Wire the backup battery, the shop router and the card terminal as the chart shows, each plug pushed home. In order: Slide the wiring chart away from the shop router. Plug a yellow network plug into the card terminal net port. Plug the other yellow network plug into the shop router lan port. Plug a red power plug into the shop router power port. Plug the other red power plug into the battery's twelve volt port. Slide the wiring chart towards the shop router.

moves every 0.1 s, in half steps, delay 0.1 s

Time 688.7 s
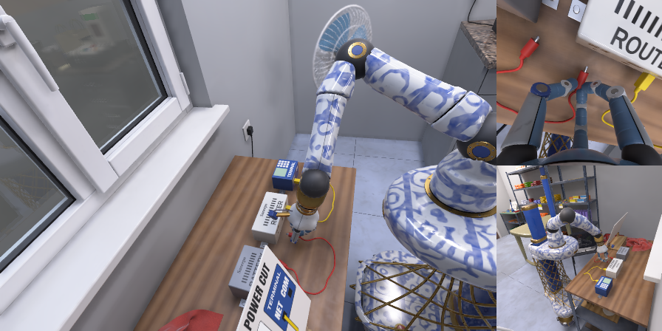C541 R506682367479598507545503589006t500489645i505510644m495508643e554569415

R491500505497498499500
R491498505
R489498506500500500500
R488500504
R490500503
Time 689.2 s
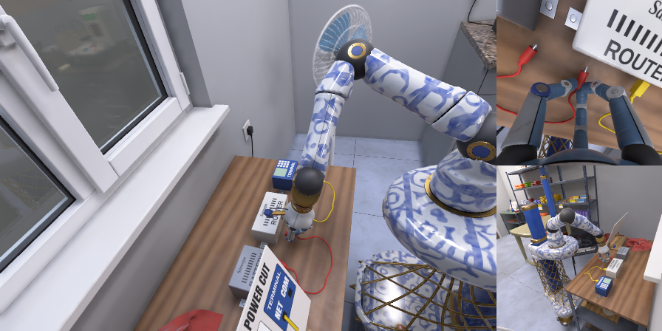C541 R503682368479598506544503590006t500489645i505510644m495508643e555570415

R491500505
R489500506
R489500506
R490498503
R490498503
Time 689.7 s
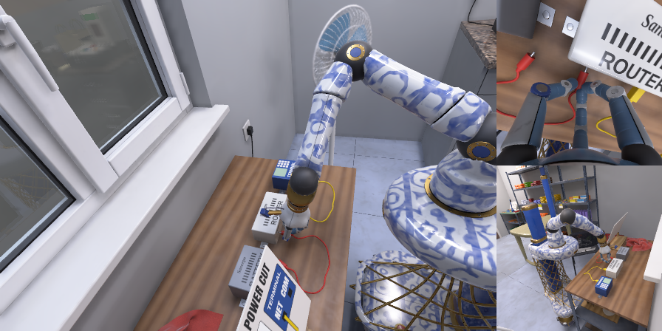C541 R501682369480598506544503590005t500489645i505510644m495508643e554570415

R489498506e500508504
R488500506t500527482i476479475m524481477
R486498507t500529479i473477470m528479472
R484500508t500532476i471476466m530478467
R482500509
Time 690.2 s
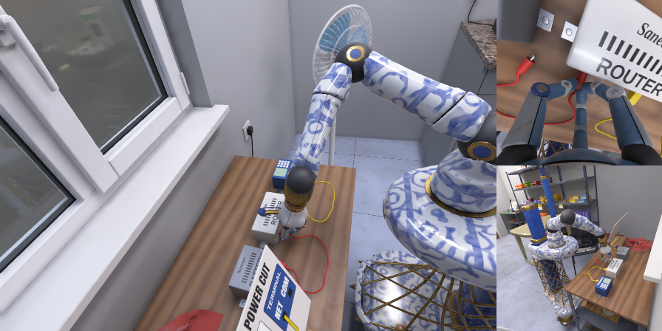C541 R499682370480598506544503590005t500489645i504510644m494508643e554571416

R480500510t500531477
R480500510
hold
R484500508
R485500510t500530478
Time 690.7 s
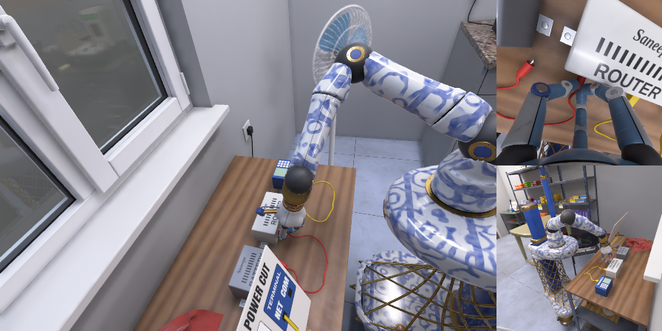C541 R498682370479598506545504589005t500491643i501510643m493508644e554572415

Rt500529479
Ri475475468m533478465
Ri475476470m534478465
Ri476476470
hold
R492502506
R496500505
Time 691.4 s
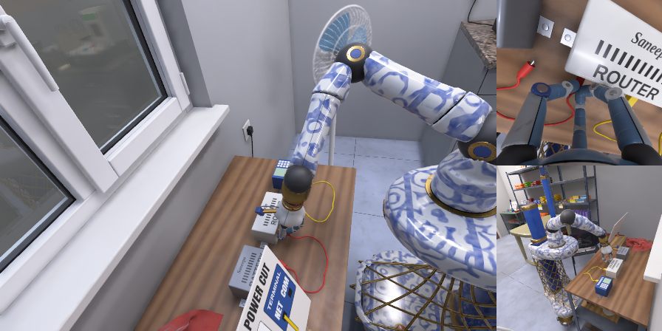C541 R497682370479598506544504590004t500492643i499510641m491507645e554572416

R500500500
R502498499
R504500498
hold
R503500501
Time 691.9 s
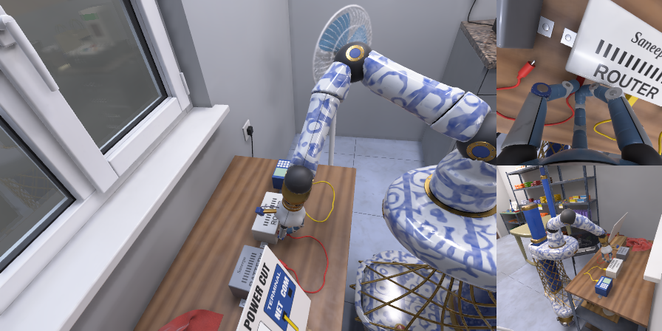C541 R497681370479598506544504590004t500492643i500510642m491507645e554571415

hold
Rt500528480i475478470
Rt500520487i481482480m527483476
Rt500504498i498492496m510492493
Rt500492503i512500504m496501501
Rt500490504i514502505m494502502
Rt500490503i513504505
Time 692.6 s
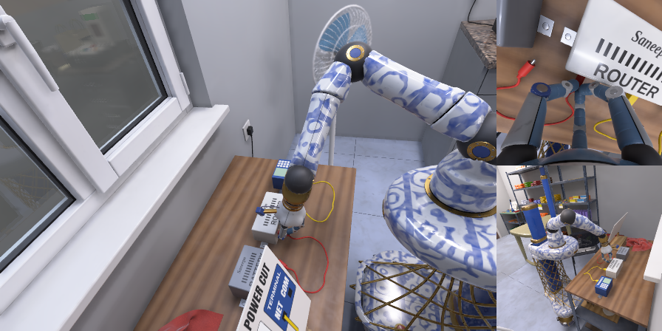C541 R498681370479598506544503590004t500490644i503507642m490507645e554571415

Ri513503505
R498496501t500499500i514502504
R501490502t500499500i517504504m497501500
R504480500t500497500i521505504m495503500
R504472500i521504503
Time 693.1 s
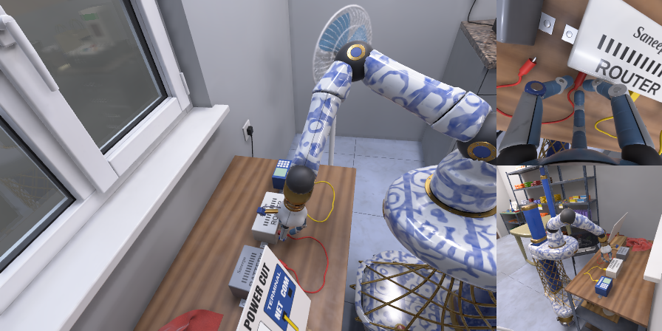C541 R499680370479598507545503589020t500480647i512511645m484509647e555569415

R504474498i519502502
R504476495501500502500t500499500i512501501
R505472479502506504500i507500501e503484492
R506466459503512505500i501499500
R500470430502522508500i491499499
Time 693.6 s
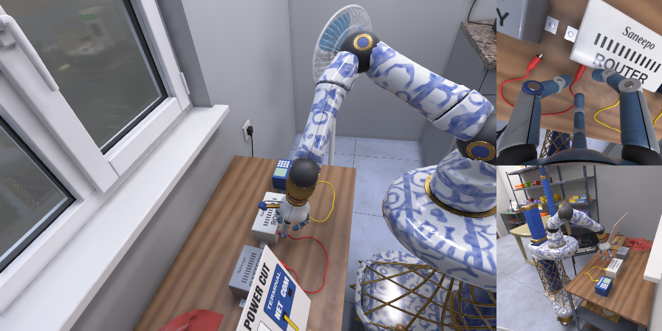C541 R500673368478597508546504589037t500478647i531513648m480512647e556565414

R495476408504530507500i489498499
R491486405505532506500
R490500415505530504500i495499499e447514424
R491520444505522502500e453530441
R494534471507512496500
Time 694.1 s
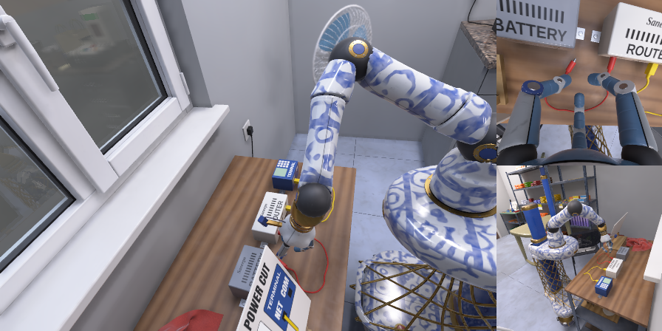C541 R499669346475595517567504575030t500477647i521511647m480512647e545563397

R497530490506504495500
R498518496
R500512500502500499500
hold
R498504501
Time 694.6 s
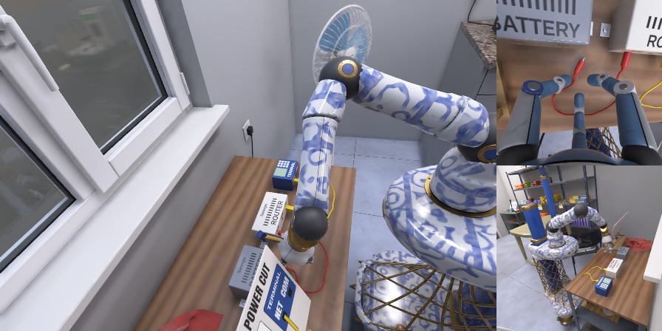C541 R498675343479595522571499571030t500477647i520512647m480512647e539569390

hold
hold
hold
R501506502
R497514504
R495524507
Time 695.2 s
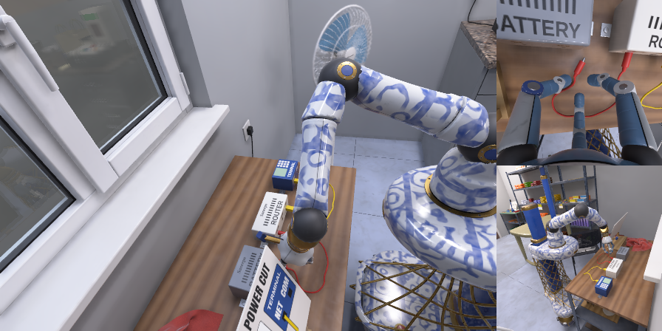C541 R498677343479595522571499571030t500477647i520512647m480512647e539570390

R492530511
R491534509500502500500
R493534508
R495526507
R497518506t500503500i498499500m503498500
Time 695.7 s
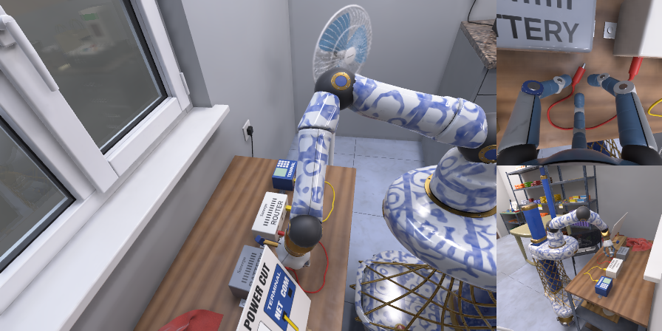C541 R496684345480595523571499570030t500477647i520512647m480512647e537575390

R497510504t500506500i496497500m505497500
R498506501
R500506500t500506500i496497500m505497500
R500506500t500505500i495498500m505497500
R500508500t500501500i495498500e496512502
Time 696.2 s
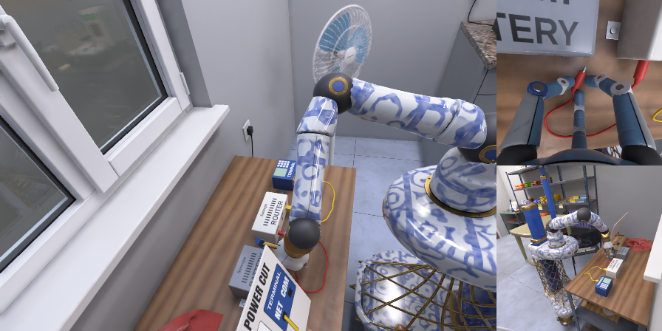C541 R495687346479595522571499570018t500484647i516509647m486509646e536577390

R500510500t500499499i500500499m504497500
R500512500t500509496i491494495m507495496
R500512500t500523488i476485483m521486484
R501512502t500534478i465479468m532479468
R502512504t500535475i467477465m533477464
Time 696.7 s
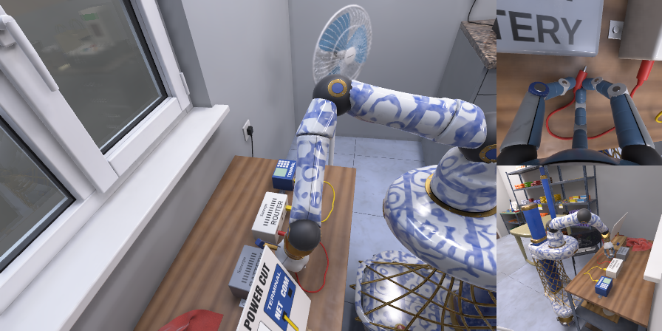C541 R495688345479595522571500570007t500486646i508508644m494507644e536578390

Rm531478465
Rm531478466
hold
hold
hold
R503508505
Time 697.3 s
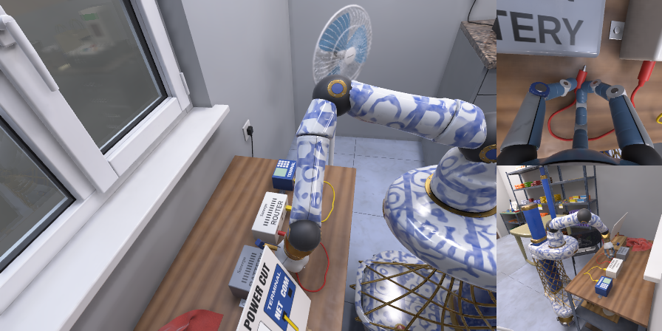C541 R495688345479595522571500570005t500487645i506509644m496507643e535578390

R505502504
R504492503
R503482501501498497500
R508470494498492501500t500529481i473479473m527480473
R516466487495486503500t500524486i478482480m522482480
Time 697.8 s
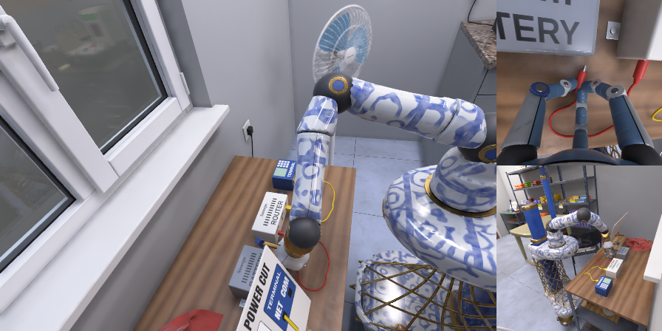C541 R496685345479595521569500572005t500488645i506509644m496508643e537575391

R522466477488478504500
R524472472485472506500t500526484i476481477m523481478
R515488472482470509500t500529480i472479472m527480473e519494535
R505504475480474510500t500532477i470477467m529478468
R499514485485482506500t500533476i468476465m531477466
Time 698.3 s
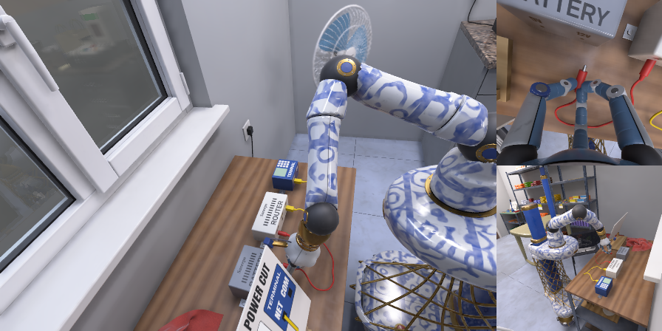C541 R500680339470595505552512584005t500488646i506509644m496507643e541570396

R495512491491488505500
R497510495495492503500t500531478i470477468m529478469
R499506498496496502500t500526483i475480476m523481477
Rt500524485i477481479m521482480
R498500501498500501500
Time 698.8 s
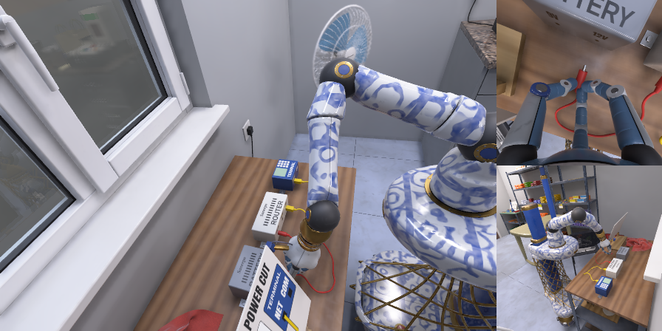C541 R499682336467594496544519587005t500488645i506509644m496507643e542573400

hold
R500500500
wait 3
R498500501
R495500503
R492500502499502498500
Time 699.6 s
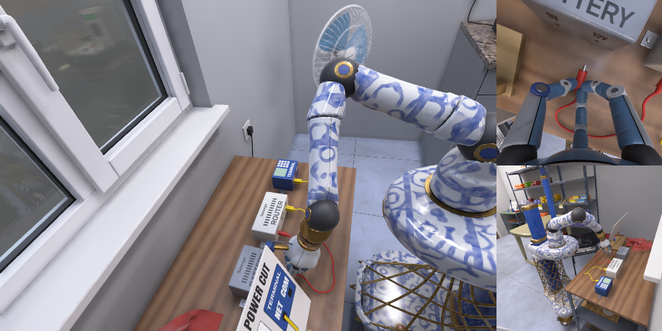C541 R499682337467594495544520587005t500488646i506509644m496507643e542573400

R490500503
R488500504499502498500
R489500506
R491500505497502499500
R491500505
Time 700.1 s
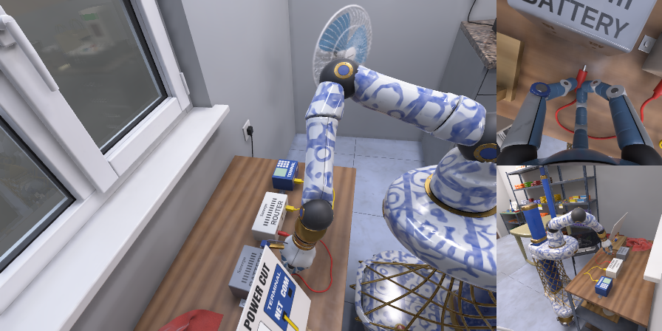C541 R496683338468595495546520586005t500488646i506509644m496507643e542574401

R489500506499502498500
R488502504
R490502503499502498500
R490500503
R488498504499500498500
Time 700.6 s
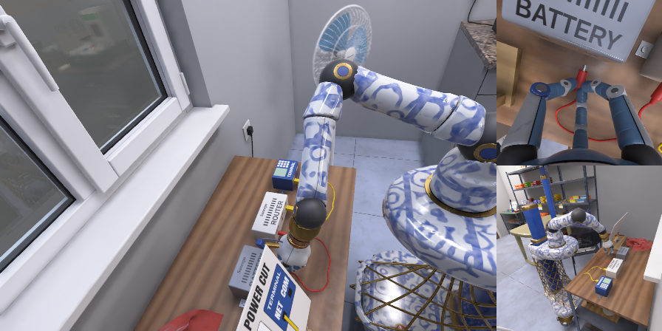C541 R494683339469595495548520585005t500488646i506509644m496507643e542574401

R488500504499500498500
R489500506
R491500505
R491498505
R489498506
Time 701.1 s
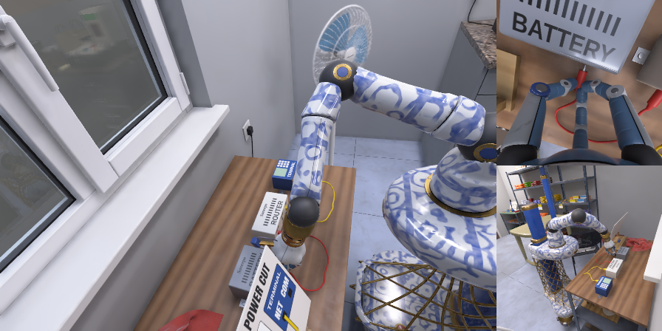C541 R491683340470595494548520585005t500488646i506509644m496507643e542575401

R489500506
R488500506t500526484i475481477m523481478
R486498507t500529480i472479472m527479473
R484498508t500531477i470477467m530478468
R482500509t500533476i469476465m531477466
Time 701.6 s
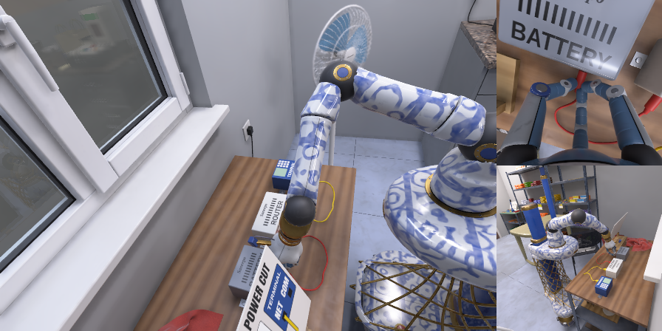C541 R489683340471595494548520585005t500488645i505509644m496508643e542575401

R479500511
R479498511t500532477
R482500509
hold
R483500511
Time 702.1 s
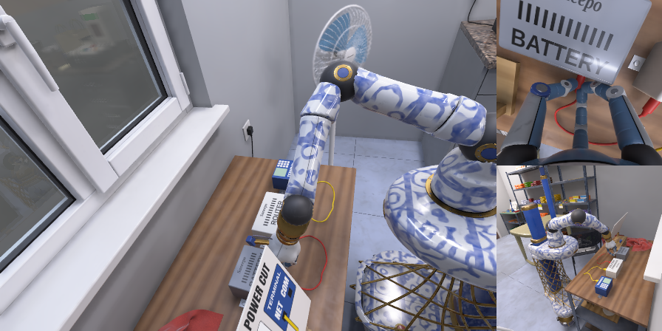C541 R488683341470595494549521585005t500489645i505509644m495508643e542576401

Re501508506
hold
hold
hold
R488500506
R493500504
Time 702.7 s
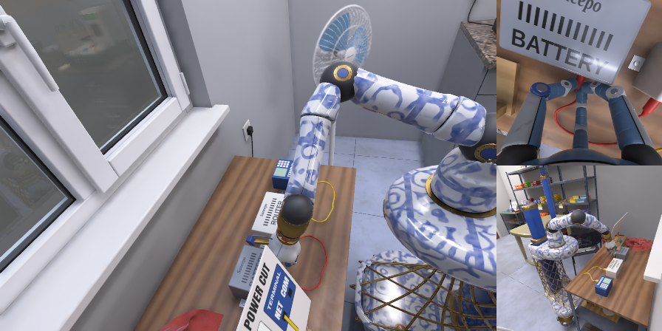C541 R488683341470595493549521585005t500489645i505509644m495508643e542576402

R498500501
R502500499
hold
hold
R500500500t500528481i473478472m526479473
Rt500523486i478481479m522482480
